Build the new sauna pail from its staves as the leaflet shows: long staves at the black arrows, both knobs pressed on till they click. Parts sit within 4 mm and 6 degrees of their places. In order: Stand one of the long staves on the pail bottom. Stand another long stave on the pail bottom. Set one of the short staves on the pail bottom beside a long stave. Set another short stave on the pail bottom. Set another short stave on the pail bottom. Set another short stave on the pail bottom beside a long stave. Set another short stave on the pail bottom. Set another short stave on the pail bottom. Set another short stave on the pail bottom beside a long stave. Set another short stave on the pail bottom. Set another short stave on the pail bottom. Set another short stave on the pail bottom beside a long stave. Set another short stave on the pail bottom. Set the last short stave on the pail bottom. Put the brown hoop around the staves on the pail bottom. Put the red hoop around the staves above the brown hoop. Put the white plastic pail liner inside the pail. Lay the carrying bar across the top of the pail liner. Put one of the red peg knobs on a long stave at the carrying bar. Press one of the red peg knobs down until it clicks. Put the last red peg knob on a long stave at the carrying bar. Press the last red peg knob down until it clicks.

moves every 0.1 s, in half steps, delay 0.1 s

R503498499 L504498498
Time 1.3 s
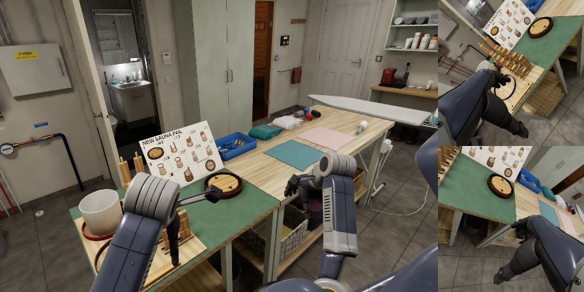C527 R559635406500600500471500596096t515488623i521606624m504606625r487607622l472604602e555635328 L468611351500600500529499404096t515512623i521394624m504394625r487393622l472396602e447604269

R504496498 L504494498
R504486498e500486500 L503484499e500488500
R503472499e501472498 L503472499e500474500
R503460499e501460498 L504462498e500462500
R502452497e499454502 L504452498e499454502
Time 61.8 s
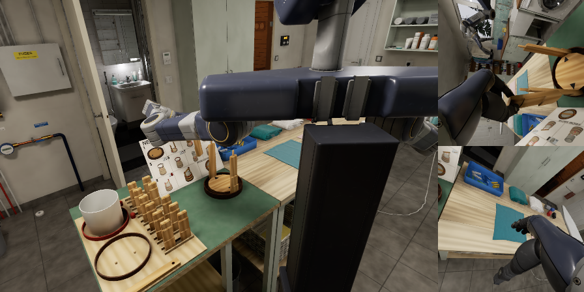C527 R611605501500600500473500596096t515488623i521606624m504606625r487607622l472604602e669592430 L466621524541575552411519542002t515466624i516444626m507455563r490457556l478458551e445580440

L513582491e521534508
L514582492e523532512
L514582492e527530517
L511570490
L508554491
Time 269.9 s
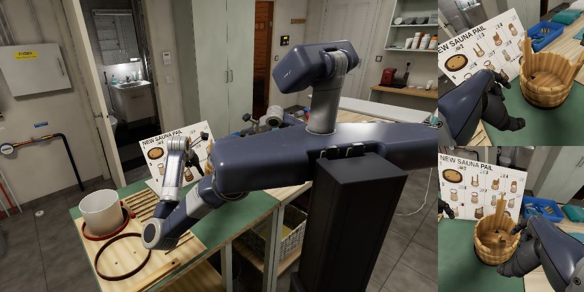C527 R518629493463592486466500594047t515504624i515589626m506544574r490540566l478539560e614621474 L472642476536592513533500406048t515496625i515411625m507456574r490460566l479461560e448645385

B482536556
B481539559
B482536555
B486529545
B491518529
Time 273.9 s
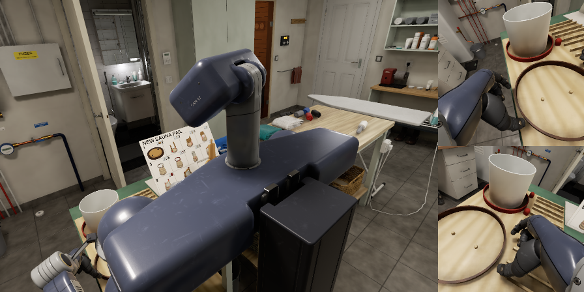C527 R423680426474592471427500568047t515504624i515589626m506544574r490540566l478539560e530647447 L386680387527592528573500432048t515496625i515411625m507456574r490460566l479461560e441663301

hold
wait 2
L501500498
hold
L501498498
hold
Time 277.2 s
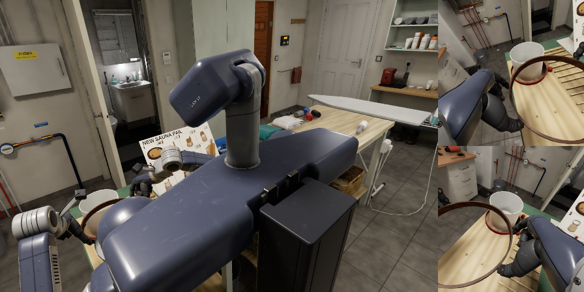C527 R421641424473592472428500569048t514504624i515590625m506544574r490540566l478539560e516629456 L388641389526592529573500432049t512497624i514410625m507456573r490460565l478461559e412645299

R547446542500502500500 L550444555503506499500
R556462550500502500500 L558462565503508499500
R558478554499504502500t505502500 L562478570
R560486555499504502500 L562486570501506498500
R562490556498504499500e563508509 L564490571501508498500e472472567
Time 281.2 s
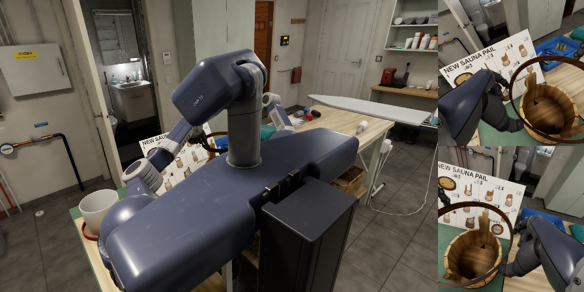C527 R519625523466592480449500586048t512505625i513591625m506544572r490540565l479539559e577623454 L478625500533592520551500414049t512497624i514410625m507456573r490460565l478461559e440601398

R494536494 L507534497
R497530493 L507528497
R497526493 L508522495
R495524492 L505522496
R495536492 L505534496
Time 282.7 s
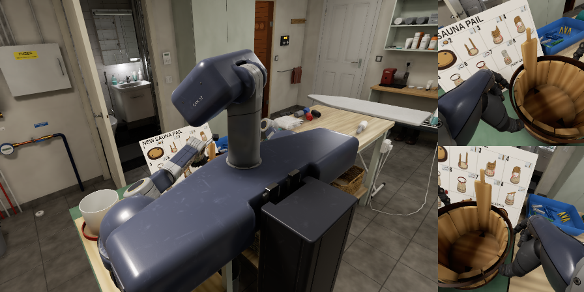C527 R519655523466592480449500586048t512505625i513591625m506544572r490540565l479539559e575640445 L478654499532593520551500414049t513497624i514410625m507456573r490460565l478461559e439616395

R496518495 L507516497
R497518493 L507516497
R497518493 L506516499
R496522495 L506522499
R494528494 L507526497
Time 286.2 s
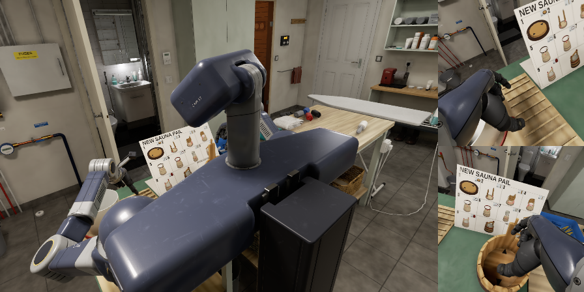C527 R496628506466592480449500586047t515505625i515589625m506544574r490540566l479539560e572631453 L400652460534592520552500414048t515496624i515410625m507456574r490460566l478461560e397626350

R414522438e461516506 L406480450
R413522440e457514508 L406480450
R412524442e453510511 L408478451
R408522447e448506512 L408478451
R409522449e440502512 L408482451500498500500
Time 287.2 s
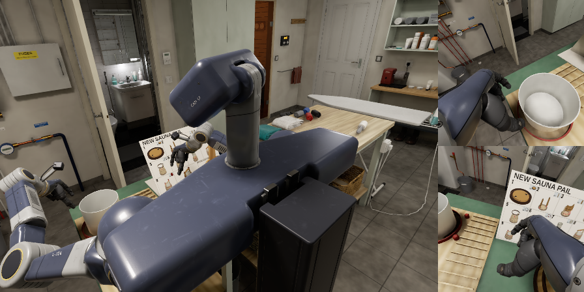C527 R444641477467592479448501586047t515505625i515589625m506544574r490540566l479539560e543634458 L350649435534592521552500415048t515496624i515410625m507456574r490460566l478461560e391618341

R402522468e421486497 L499586497
R402522468e419484494 L504586498
R402522468e419482486 L504582498
R402522468e416480480 L504572498
R403522470e416478475 L504556500
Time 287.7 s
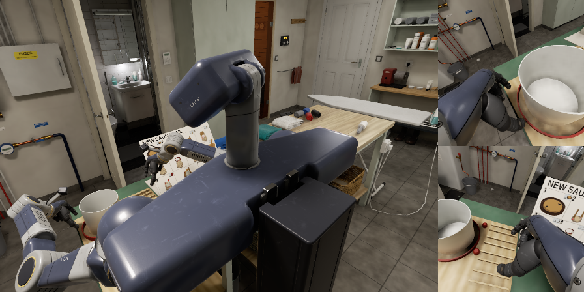C527 R418647469467592479447500585047t515505625i515589625m506544574r490540566l479539560e521630457 L348670435534592520552500415048t515496624i515410625m507456574r490460566l478461560e395627343

R408526470 L503530499
R417534474 L504506498
R447556483
R478576493
R497586501e502528482
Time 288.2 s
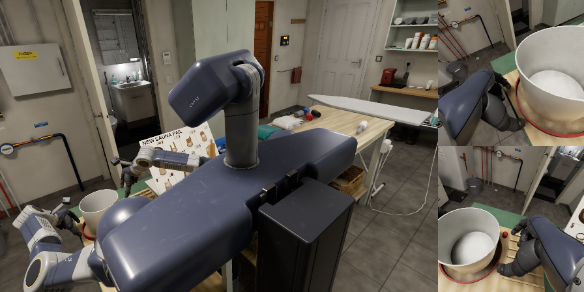C527 R391658461467592479447500585047t515505625i515589625m506544574r490540566l479539560e501627448 L348681434534592521552500415048t515496624i515410625m507456574r490460566l478461560e397630345

R505586503e504526486
R506574502
R503558499
R503530499
hold
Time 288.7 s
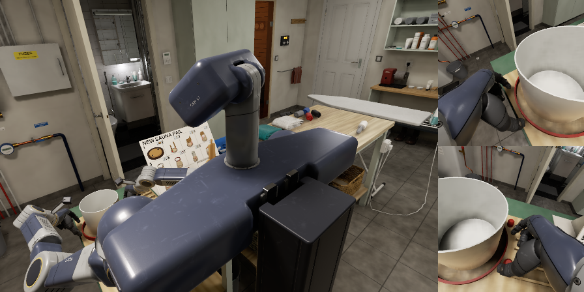C527 R391680461467592479447500585047t515505625i515589625m506544574r490540566l479539560e501634444 L348681435534592521552500415048t515496624i515410625m507456574r490460566l478461560e397630345

R504498500
R504498500
hold
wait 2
L504496500
hold
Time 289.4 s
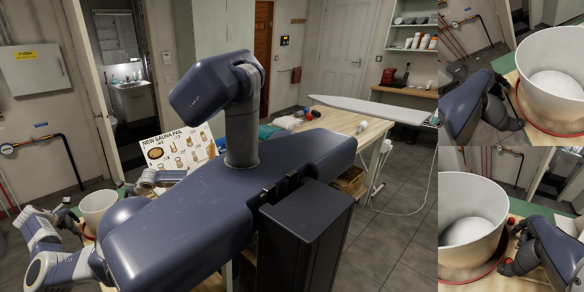C527 R391681461467592480448500585047t515505625i515589625m506544574r490540566l479539560e502634444 L348681435534592521552500415048t515496624i515410625m507456574r490460566l478461560e397630345

hold
hold
R506510499 L506510499
R506524499 L507524500
R504528500 L508526503
R503522499 L508522503501500503500
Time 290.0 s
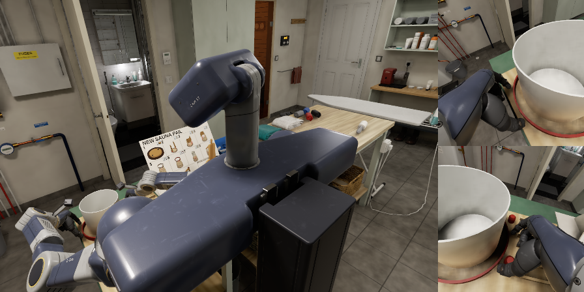C527 R391684461467592479448500585047t515505625i515589625m506544574r490540566l479539560e502635443 L349684435534592521552500415048t515496624i515410625m507456574r490460566l478461560e398630345

R499512497 L508512503
R498502496 L511502502
R496496495 L512496503
R495496492 L512496503
hold
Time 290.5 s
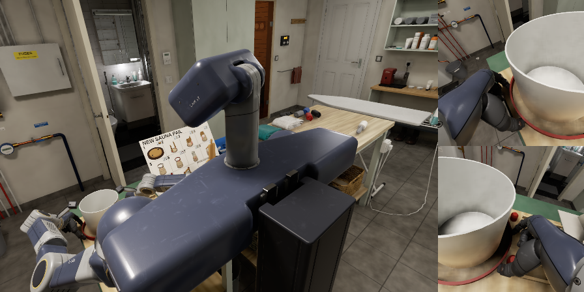C527 R390687460467592480448500585047t514505625i515590625m506544574r490540566l479539560e500636442 L350687436533592521552501415048t514496624i514410625m507456574r490460566l478461560e399632346

L508498503
Rt502499500 Lt502499500
L508498503500500500500t503499500i502501500
Rt503499500i502499501
Rt503500500 L507498500
R500496496 L507496500t504499501
R499486494t502501500i501499500r500500499l500500499 L509486501
R497474493499498502500m500500499 L511474502498502499500
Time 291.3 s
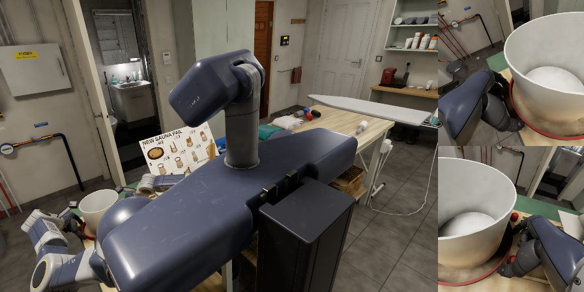C527 R390687460467592480448500585048t514504624i515590626m506544574r490540566l479539560e500635441 L351686436533592521553500415048t514496624i515410625m507456574r490460566l478461560e399633345

R497458493r500501498 L510456504
R497442493t502501500m500500498l500500499e494476513 L510442504t504499500i502502501
R499424494500498500500 L510426504
R500414493 L510414504e482468491
R500408493 L510410504t503499500e484464492
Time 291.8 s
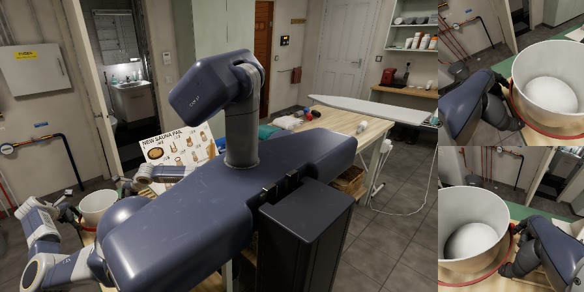C527 R389672460467592480448500585048t512504624i514590625m506544572r490541564l479539558e500631445 L350672436533592520553500415048t514496624i515410626m507456574r490460566l478461560e396629343

R500408493 L511408502t501499500i500501500l501500499e484462499
R499408494 L510408504m500500499r500500499e485458505
R499410494 L511410505
R505410496 L513408506l500500499
R513410499 L521410508
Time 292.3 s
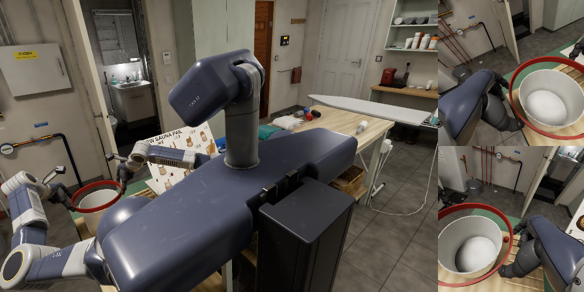C527 R389650460467592480448500585048t512504624i514590625m506544572r490541564l479539558e498622448 L351650436533592520553500415048t513496624i513410625m507456573r490460565l479461559e392619341

R529418507e509466520 L537418516
R545430514499500502500e522472528 L552428526
R560448524 L567446536
R571464531500500500500 L579462540501504498500e501488517
R577478532 L585478542e503494518
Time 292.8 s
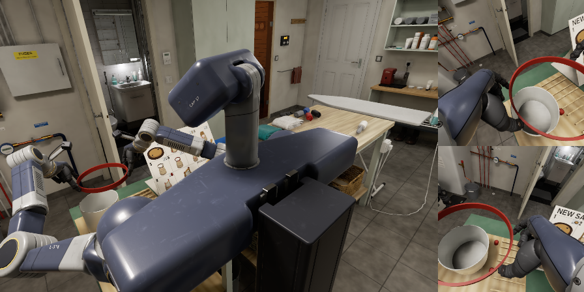C527 R401630465466592480448500586048t513504624i514590625m506544572r490541564l479539558e503615455 L362630442533592520552500415048t513496624i513410625m507456573r490460565l479461558e390612343

R580486531500500500500 L586486543500504500500e506498525
R580490531 L586490543500504500500e508500529
R580492531497500501500 L586490543e509498531
R580492531 L586490543501504498500e509496534
R580492531500500500500 L588488541
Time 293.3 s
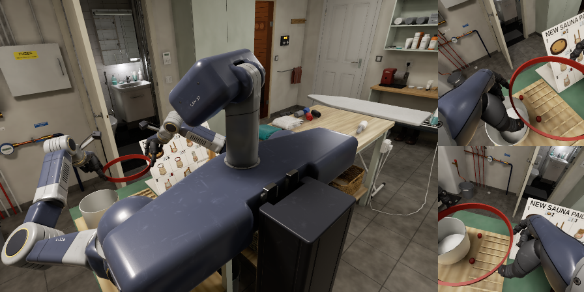C527 R420627475466592480450500587048t513504624i514590625m506544572r490541564l479539558e520619461 L381627452533592519551500414048t513496624i513410625m507456573r490460565l479461558e391611348

R578490533500502500500 L588488541500504500500
R578492533 L586490543
R580492531500500500500 L586490543
R578492530e558508501 L586490540501504498500e517486544
R577492532500500500500e557504500 L586490540e520484543
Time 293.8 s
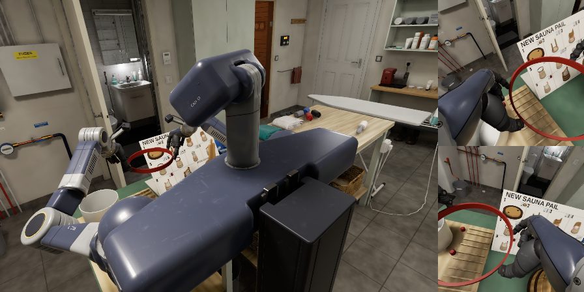C527 R444625486465592481452500588048t513504624i514590625m506544572r490541564l479539558e536624463 L405625464534592518549499413048t512496624i513410625m507456573r490460565l479461558e394609358

R577490532 L586490540e524486548
R578492530498500499500 L586490540502504501500e527484550
R578492530 L586490540
R577490532500500500500 L583488541501504498500
R575492531500502500500 L584490539
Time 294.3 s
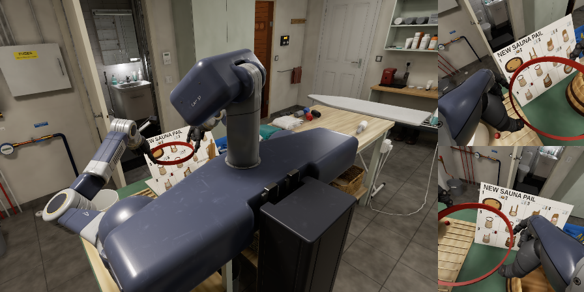C527 R464623495465592482453500588048t513504624i514590625m506544572r490541564l479539558e552626462 L424623474534592518547500412048t513496624i513410625m507456573r490460565l479461558e401605370

R575492531 L584490539
R576492529500500500500e542498489 L584490539500504500500e545480552
R576492529500500500500e541496491 L586488540e549478550
R577490532500500500500e536496492 L587488538503502499500e555482547
R575490531500500500500e531494491 L585490537503502499500e558484546
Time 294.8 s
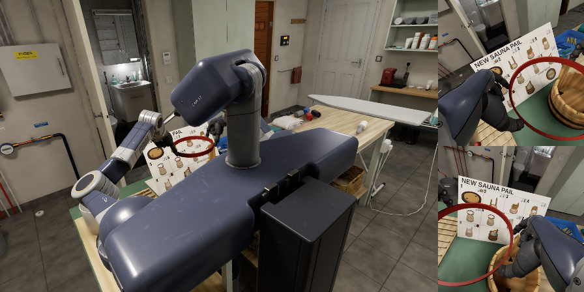C527 R486621505465592482455500589049t513504624i514591625m506544572r490541564l479539558e564627458 L446621485535592516545499411048t513496624i513410625m507456573r490460565l479461558e412600383

R573490530500500500500 L582490538501504498500e562480544
R575490531500500500500 L584488539
R575492531500500500500 L584488539
R574492528500500500500 L584490536503504499500
R568496527500502500500 L578494533
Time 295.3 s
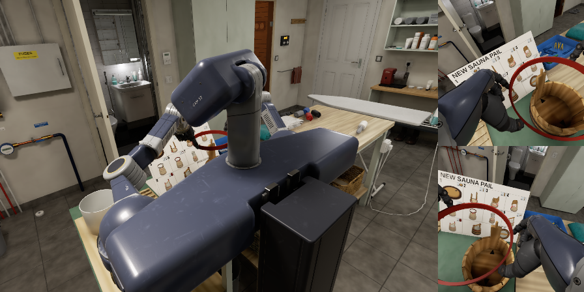C527 R510619517465592483457500590049t513504624i514591625m506544572r490541564l479539558e572625456 L469619497535592516543499410048t512497624i513410625m507456573r490460565l479461558e429595395

R546512517 L557512522
R520528506 L531526510
R502522497 L513520501
R494506494
hold
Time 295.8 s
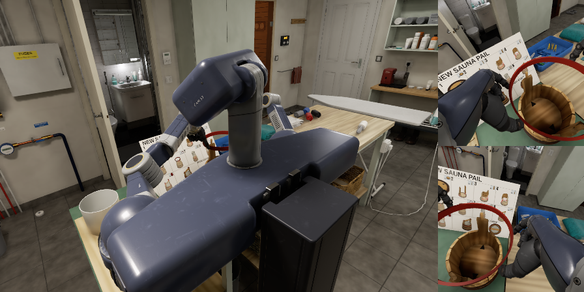C527 R520623521464592483458500591049t513504624i514591625m506544572r490541564l479539558e576626453 L478623502535592516542499409048t512497624i513410625m507456573r490460565l479461558e440596399

hold
R495508492502498501500e503504495 L508506495502502501500
R494520491 L505516496
R491532492 L502528497
R493538493 L505536496
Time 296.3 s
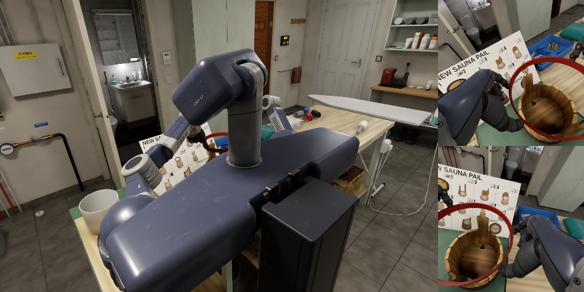C527 R519626521464592484458499591049t513504624i514591625m506544572r490541564l479539558e576628452 L478625502535592516542500409048t512497624i513410625m507456573r490460565l479461558e440597399

R494536494 L505534496
R495530492 L507528497
R495528492 L507524497e503506502
R495530492 L508526495
R494540494 L507538497
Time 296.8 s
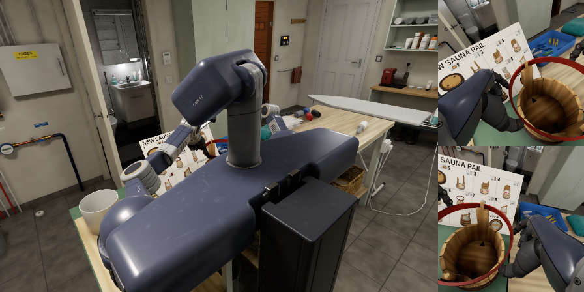C527 R519635521464592484458500591049t513504624i514591625m506544572r490541564l479539558e576634449 L478634502534592516542500409048t513497624i513410625m507456573r490460565l479461558e438601398

R494552494 L505552496
R494560494 L507558497
R494562494e496528476 L507560497
R495556492 L507554497
R495548492 L507546497
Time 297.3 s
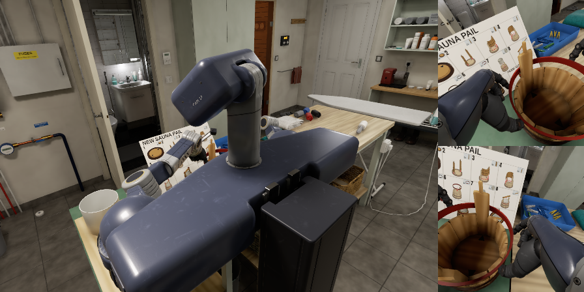C527 R519650521464592484458500591049t513504624i514591625m506544572r490541564l479539558e574641443 L478650502535592516542500409048t513497624i513410625m507456573r490460565l479461558e438609397

R495542492 L507540497
R494536494 L507534497
R494526494 L507522497
R495516492499498502500 L505514496
hold
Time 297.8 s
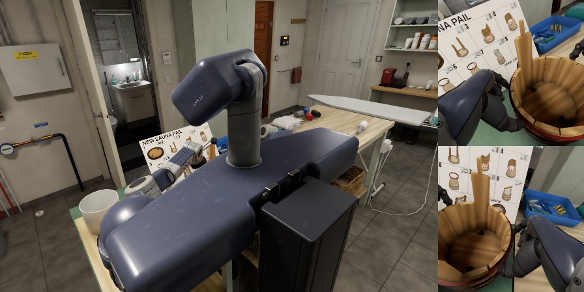C527 R519660521464592484458500591049t513504624i514591625m506544572r490541564l479539558e573646439 L478659502535592516542500409048t513497624i513410625m507456573r490460565l479461558e439614396

hold
L507498497500500500500
hold
Ri501497500 L504498498
R501498498t502500500i501499500 L497496493t502500500i501500500
